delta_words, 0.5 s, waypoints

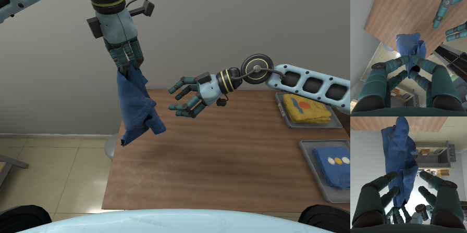R 4 373 290, -85 53 -2, 2 0 -100, 43, tips 19 -30 131, 19 30 131, -19 29 131, -19 -29 131. L -122 272 331, 0 100 0, 59 0 -81, 0, tips 19 10 128, 19 -6 127, -19 -8 129, -19 8 128. Base. Head 0 57. Camera 793, 0 84 54, 100 0 0

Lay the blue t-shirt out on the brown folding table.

R left 32 down 33 away 33 tipright 9t500500500i500500500m500500500r500500500 L right 0t500479489i500528481m500532478r500469478 B500500500 E500500
